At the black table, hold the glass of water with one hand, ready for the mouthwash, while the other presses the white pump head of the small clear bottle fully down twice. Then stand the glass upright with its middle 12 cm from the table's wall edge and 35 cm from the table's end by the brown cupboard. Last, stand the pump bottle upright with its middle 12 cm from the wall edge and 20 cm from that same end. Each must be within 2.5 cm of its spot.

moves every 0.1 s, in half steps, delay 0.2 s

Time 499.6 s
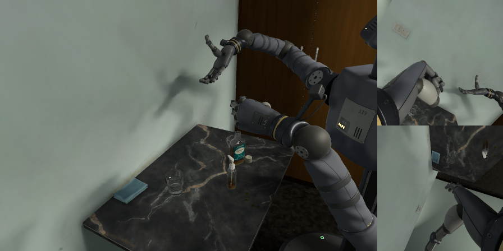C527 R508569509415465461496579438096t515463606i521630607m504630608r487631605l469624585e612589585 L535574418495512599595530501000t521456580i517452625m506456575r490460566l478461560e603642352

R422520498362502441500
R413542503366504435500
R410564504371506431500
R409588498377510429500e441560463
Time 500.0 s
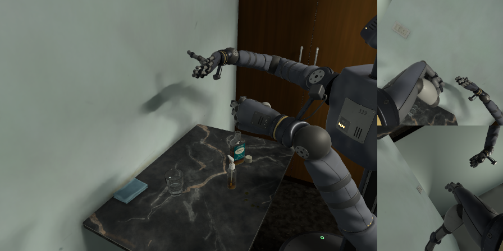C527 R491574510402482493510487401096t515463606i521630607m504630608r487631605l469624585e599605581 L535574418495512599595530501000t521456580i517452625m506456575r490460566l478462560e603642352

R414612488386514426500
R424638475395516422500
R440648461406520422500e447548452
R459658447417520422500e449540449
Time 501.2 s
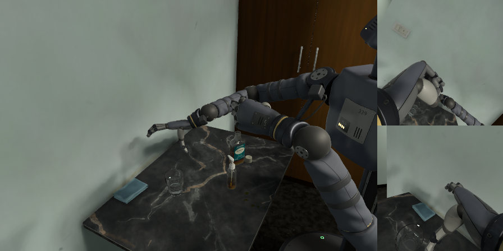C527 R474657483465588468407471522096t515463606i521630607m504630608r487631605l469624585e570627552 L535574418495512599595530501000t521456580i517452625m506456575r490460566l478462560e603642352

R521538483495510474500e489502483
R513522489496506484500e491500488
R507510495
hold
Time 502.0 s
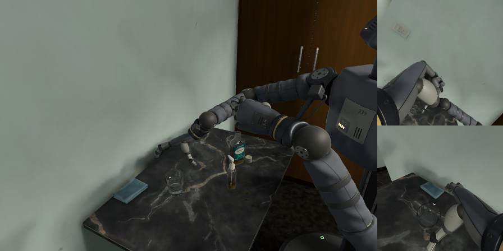C527 R480666479480592465405491531096t515463606i521630607m504630608r487631605l469624585e567628549 L535574418495512599595530501000t521456580i517452625m506456575r490460566l478461560e603642352

R494562479t500512509i500487510m500487510r500487510l502489511
R492562479t500510505i500485509m500487508r500487509l501490508
R495552481t500506503i500493504m500494504r500495503l500495504
R497538486i500494503m500495503r500494503l500496503
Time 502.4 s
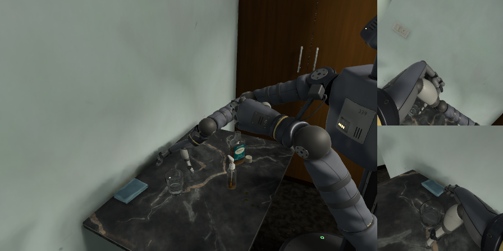C527 R478676476480592466406491532096t515475616i521617618m504618619r487618615l472613596e567633543 L535574418495512599595530501000t521456580i517452625m506456575r490460566l478462560e603642352

R498520494t500503502m500497502
Rt500505503m500497502
R500500500t500501500m500498501
Rt500506502i500494503m500496501
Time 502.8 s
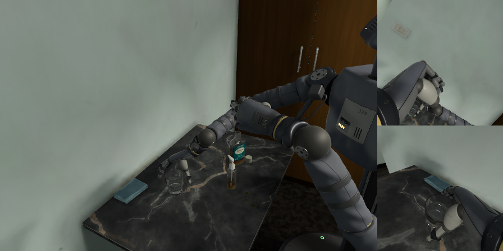C527 R478682473480592466406491532096t515481619i521609622m504611623r487610619l472607600e567635541 L535574418495512599595530501000t521456580i517452625m506456575r490460566l478462560e603642352

Rt500504502i500497502m500495501r500496502l500497502 L501502502
Rt500503502i500497502m500495501l500495503 L502512510494502502500
Rt500502502i500498501r500496501 L501522519489504504500
Rt500503501i500497501m500494500r500495500 L501530525485504506500
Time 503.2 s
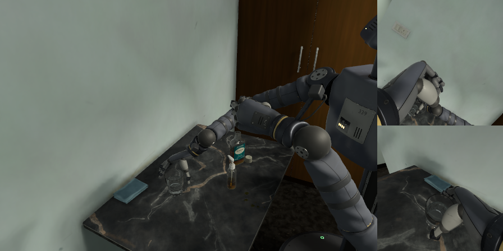C527 R478683473480592466406491532096t515486622i521606624m504606625r487608621l472605602e567636541 L535574418495513599595530501000t521456580i517452625m506456575r490460566l478462560e603642352

Rt500504501i500497501m500494500r500494500 L501534530485506506500
Rt500502501i500495501m500494501r500494500 L501540532483506506500
Ri500499501m500494501r500494500l500503498 L500542534479506508500
Rm500495500r500494500 L499544537478506509500
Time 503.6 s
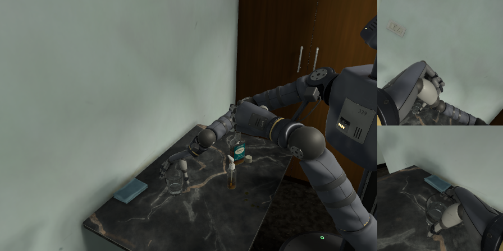C527 R478682473480592466406491532096t515488623i521603625m504599625r488601621l472602603e567636541 L536581424498523597594534494000t521456580i517452625m506456575r490460566l478461560e603643353

Rm500496500r500494500l500503498 L502542538479508508500
Rt500499500m500495500r500494500l500502499 L502542538479508508500
Rt500498499m500495500r500494500l500502499 L501542536479506508500
Rm500495500r500494500 L501544536478506509500
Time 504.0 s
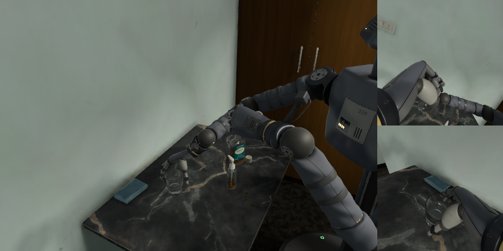C527 R478683473480592466406491532093t515489623i521602625m504593625r488593621l472605601e567636541 L536591432502537593591537483000t521456580i517452625m506456575r490460566l478462560e602643354

Rm500495500r500494500 L503544535478506509500
Rm500495500r500495500 L503542535479508508500
Rt500501501i500498501m500499500r500503500l500498501 L502540538479508508500e489500517
Rt500512503i500492502m500498499 L502542538479506508500e488500519
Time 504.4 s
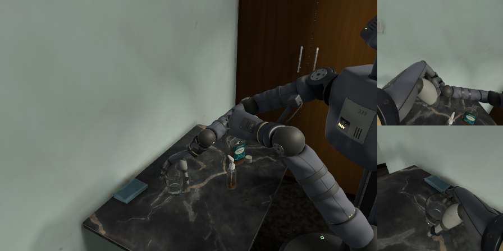C527 R478683473480592466406491532092t515488623i521602625m504587626r488585621l472607600e567635541 L536602440503553585587540472000t521456580i517452625m506456575r490460566l478461560e601643355

R502496499t500522504i500487502m500495499 L501542536478506509500
R507484502500498500500t500525503i500486502m500494499l500501500 L503542535478506509500
R515466507500496500500m500494499 L501542536479508508500
R534454517498496501500t501519502i500486500m500487498r500495500e512474543 L503542537479508508500
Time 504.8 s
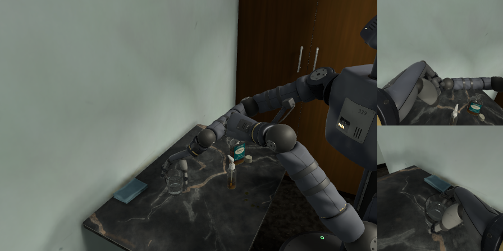C527 R478682473480592466406491532075t515500626i521595627m504585625r488589621l472605601e567635541 L536611446504565576584540462000t521456580i517452625m506456575r490460566l478462560e598642359

R553454527500494500500l500499501 L503540537479506508500
R572470539500494500500 L504542539478506509500
R585486545500492500500i499491500l500498501 L503544537478506509500
R593498548500492500500 L503544537479508508500
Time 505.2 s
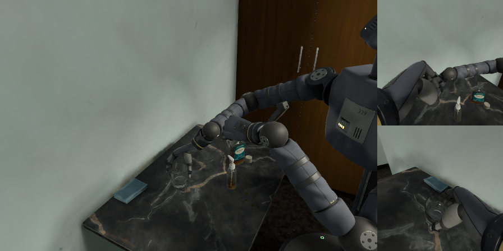C527 R486674477481592465404491528072t515501626i521590626m504585625r488585621l472606601e572630553 L536620454504576565579537452000t521456580i517452625m506456575r490460566l478462560e595641362

R593498548500492500500l500498501 L504542539480508510500e484486515
R593500548499492498500m501486498l500498501 L504542539480506510500e480470503
R592502544499494498500l500498501 L503544537479506508500e475456497
R585506532500494500500l500497501 L503544537479506508500e473450497
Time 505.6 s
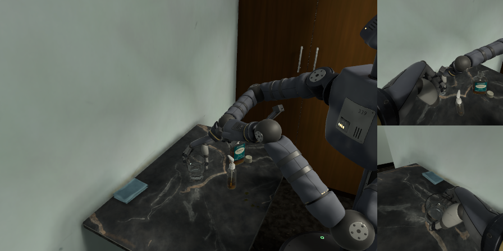C527 R506674488483592465403491523071t515502626i520590626m504586625r488584621l473600604e585625568 L537630462502585552574534442000t521456580i517452625m506456575r490460566l478462560e592638365

R574508519500494500500 L503544537479506508500e472448504
R558510506500494500500l499498501 L503542535481506507500e475456512
R542510497l499497501 L501538532483506506500e481476522
R524504495 L502534527485506506500e485488527
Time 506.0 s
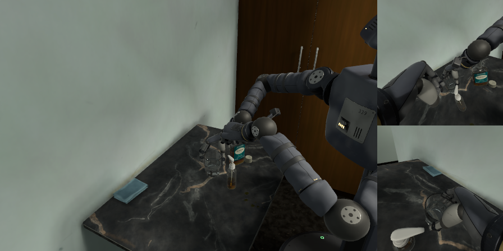C527 R523676494484592464402491519071t515502626i520590626m504586625r488584621l473594607e594618576 L537640469499592539569529434000t521456580i517452625m506456575r490460566l478462560e586627366

Ri501491501l500498501 L503530525485506506500e489498528
R500498500 L501526521489504504500e490498525
L503520518491502505500
L502510510
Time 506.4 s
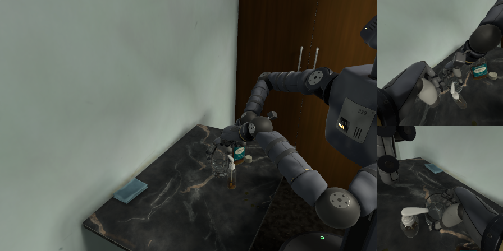C527 R527677493485592464402491518071t515502626i521591626m504586625r488584621l473589609e595618577 L537648475496596527565523428000t521456580i517452625m506456575r490460566l478461560e583626371

hold
hold
hold
hold
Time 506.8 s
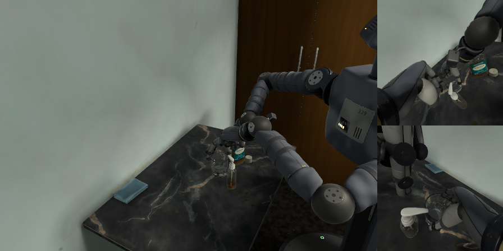C527 R527677493485592463402491518071t515502626i521591626m504586625r488584621l473590609e595618576 L537649477495597525565523427000t521456580i517452625m506456575r490460566l478461560e583626373

R508496499 L502514499
R518496495 L502528499
R525494493t501517502l500499500 L502534499e504504494
R528494494 L501532497e499492492
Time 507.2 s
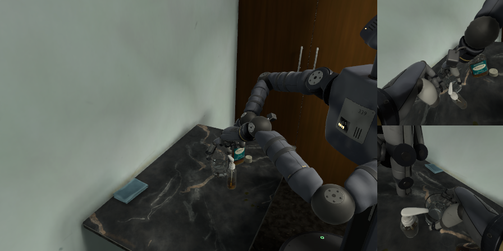C527 R528677493485592463402491518071t515502626i521591626m504586625r488584621l473590609e596618577 L537652477495597526565523427000t521456580i517452625m506456575r490460566l478461560e584627373

R522496496 L501530497e500496494
R518496495m500486498l500498500 L502530499e504508499
R510496498 L502528499e506514500
L502526499e506514500
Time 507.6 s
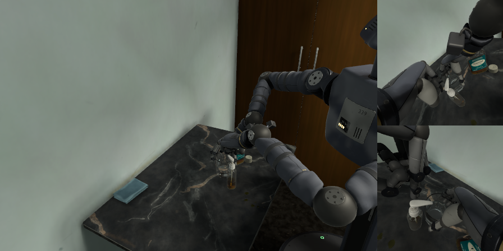C527 R533676492485592463402491518075t515499626i521591626m504586626r488584621l473588609e597618577 L538659476495597526565523427000t521456580i517452625m506456575r490460566l478461560e584627371

L501526497e505514502
Rl500499500 L501528497
L501530497
L500530496
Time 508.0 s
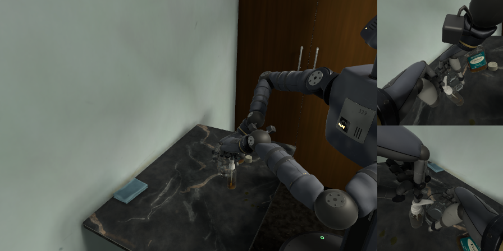C527 R533676492485592464402491518075t515499626i521592626m504586626r488584621l473587609e597617577 L538663476494596526564524427000t521456580i517452625m506456575r490460566l478461560e585630371

Rt500519502l500499500 L500530496497500497500
L500530496
hold
hold
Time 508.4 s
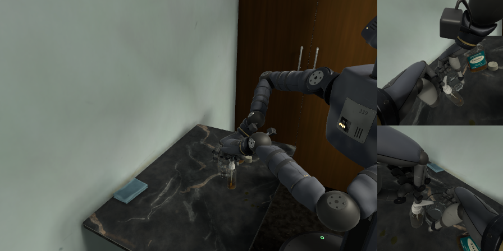C527 R534676491484592464402491518075t515499626i521592626m504586626r488584621l473585609e597617577 L538663476494596527564525427000t521456580i517451625m506456575r490460566l478461560e585630371

hold
hold
R496498500
hold
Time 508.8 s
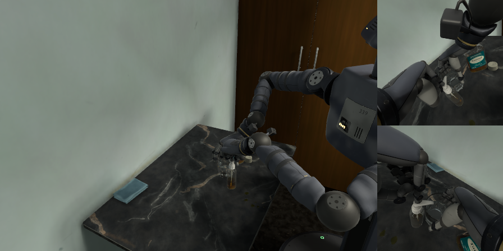C527 R534676491485592464402491518074t515500626i521591626m504586626r488584621l473585609e597617577 L538663476494596528564525427000t521456580i517451625m506456575r490460566l478461560e585630371

R496500501 Li500502499
R496500501
hold
Li500501500
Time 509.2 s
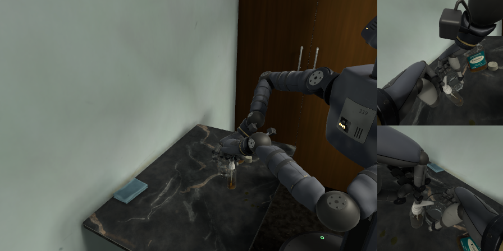C527 R533676491484592464402491518074t515500626i521591626m504586626r488584621l473585609e597618577 L538663476494596528564525427000t521456580i517452625m506456575r490460566l478461560e585630371

L500524496i500499500
L501512497i500501500
L499498498i501503499
L500484500i500501500
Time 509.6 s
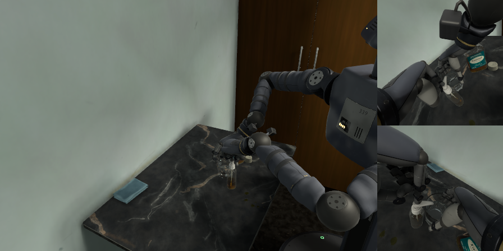C527 R533676491485592464402491518074t515500626i521591626m504586626r488584621l473585609e597618577 L538663476494596527564525427000t521456580i517451625m506456575r490460566l478461560e585630371

Rt501517502i499489501 L500478500i500503499
L502482499i500502499
Li500501500
L500502500
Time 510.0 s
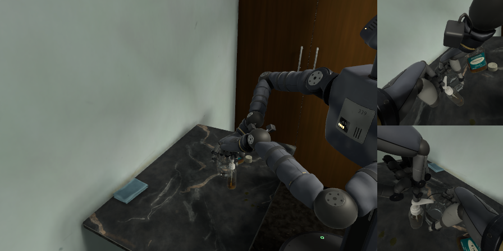C527 R533676491485592463402491518075t515499626i520592626m504586626r488584621l473585609e597618577 L538660476495597526564523427000t521456580i517453624m506456575r490460566l478461560e584627371

L500512500
L502520499i500498501
L502524499
L501528497
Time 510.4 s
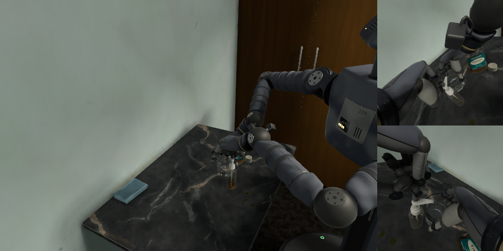C527 R533676491485592463402491518075t515499626i520592626m504586626r488584621l473585609e597618577 L538660476495597526564523427000t521456580i517454624m506456575r490460566l478461560e584628371

L501530497
L501530497
L501530497i499498501
hold
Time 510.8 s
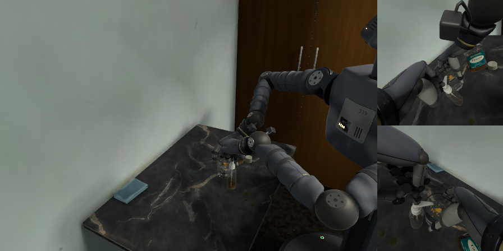C527 R533676491485592464402491518075t515499626i520592626m504586626r488584621l473585609e597618577 L538663476494596527564524427000t521456580i518453624m506456575r490460566l478461560e585629371

Rt500518502i501489501
hold
hold
L500518496
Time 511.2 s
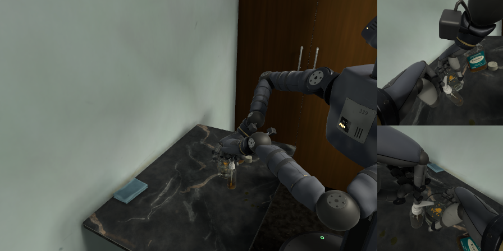C527 R533676491484592464402491518075t515499626i521592626m504586626r488584621l473585609e597618577 L538663476494596527564525427000t521456580i517453624m506456575r490460566l478461560e585630371

L499504498
L498490501
R497498503 L500474500i499500500
R490496514500506500500 L503458492i500501500
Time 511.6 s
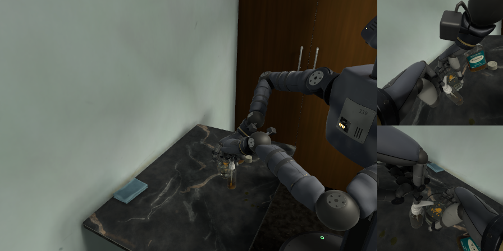C527 R533677491485592463402491518074t515500626i521592626m504586626r488584621l473585609e597618577 L538662476495596526564523427000t521456580i517452624m506456575r490460566l478461560e584628371

R478494526500512500500 L503446480i499500500e496476484
R458492531500518500500 L504438456i500501500
R439492530500524500500 L506438431
R419490522500528500500 L509442415
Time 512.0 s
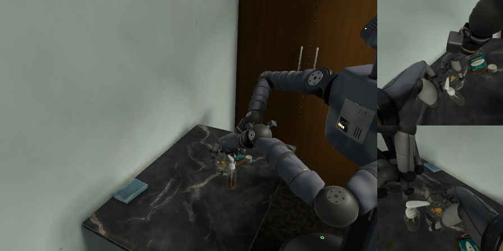C527 R529676495483592464403491524074t515500626i521592626m504586626r488584621l473585609e596617577 L538653473495597526565523427000t521456580i517452625m506456575r490460566l478461560e584623367

R406490518500532500500e455530466 L510448408i500499500
R401490521500534500500e450530459 L510452413
R403490531500536500500e455528459 L509458424
R414494550501536502500e466520468 L508468441
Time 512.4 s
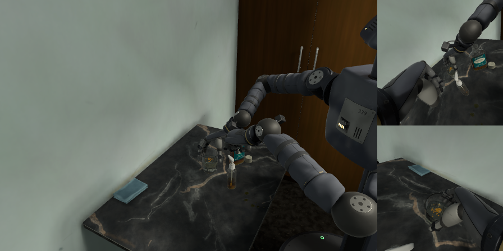C527 R511675500476592468411492544074t515500626i521592626m504586626r488584621l473585609e588623571 L540641456495596526565523427000t521456580i517453624m506456575r490460566l478462560e590617351

R427498568501538502500e477510479 L505476457
R447500586501538502500e491500493 L503488480
R463502595500536500500e501496502 L502496493
R474506595502532499500e507494508
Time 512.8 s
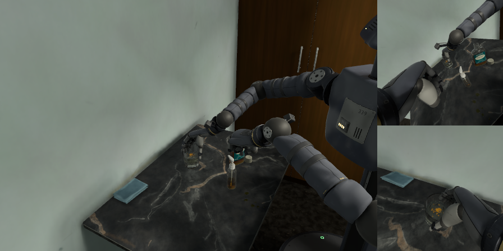C527 R493674512468592476426492566074t515500626i521592626m504586626r488584621l473585609e583626566 L541635444495597526564523427000t521456580i517452624m506456575r490460566l478462560e594614344

R481512586503528501500e507496506
R487522567501522502500
R492530546500516500500
R496530523
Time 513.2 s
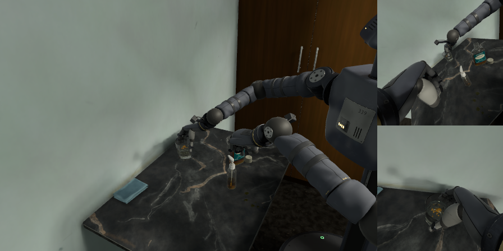C527 R488677532464592484442491581074t515500626i521592626m504586626r488584621l473585609e584625567 L541635444495597526564523427000t521456580i517452624m506456575r490460566l478462560e594613344

R498522507
R502510499501500502500
hold
R502502499
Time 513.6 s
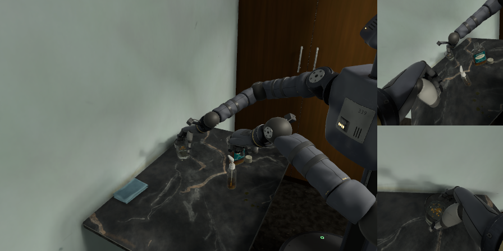C527 R486682536463592486446492584074t515500626i521592626m504586626r488584621l473585609e584627566 L541635444495597526564523427000t521456580i517452624m506456575r490460566l478462560e594613344

hold
R502504499t500513502i499491501m500491499
Rt500504501i500497501m500496500
R503504501t499500500i500501500m500501500r500501500l500501500
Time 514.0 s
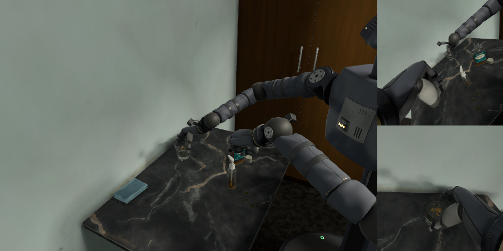C527 R486682536463592486446491584074t515500626i521592626m504586626r488584621l473585609e584627566 L541635444495597526565523427000t521456580i517452624m506456575r490460566l478462560e594614344

Rt499501500i500501500m500502500r500503500l500502500
Rt499500500i500501500m500503500r500504500l500504500
Rt499498499i500500501m500504500r500505500l501502500
Rt499486493i500513497m500517499r500519500l500512496
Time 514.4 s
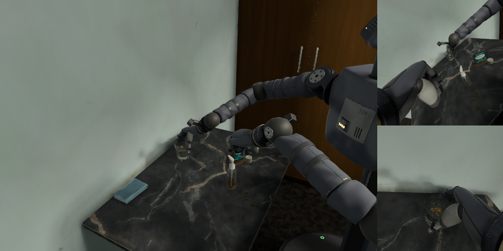C527 R487682536463592486446491584081t516496625i521595626m504589626r488586621l473587609e584627566 L541635444495597526564523427000t521456580i517452624m506456575r490460566l478462560e594614344

Rt500478489i500521492m500525494r500529494l499525486
Rt502474485i499527485m500530486r500532486l497531479
R500496500t501484491i500516490m500515492r500516492l499510493
R500476500t499507505i500493504m500497503r500497503l500496502
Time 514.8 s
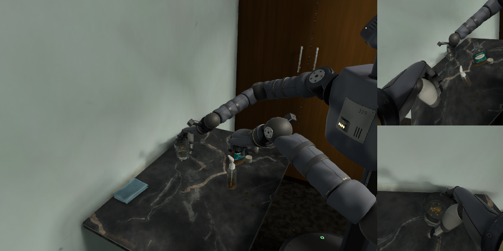C527 R487683536463592486446491584096t515478618i521613620m504610622r488611618l472606601e585627566 L541635444495597526564523427000t521456580i517452624m506456575r490460566l478461560e594614344

R499450498t499513508i500486509m500489508r500489508l500495504
R508428488500492500500t499511506i500491506m500493505r500492505l500498501
R521422477499484498500t500505502i500495503m500495503r500495503
R536442465499474498500t500504502i500497501m500498501
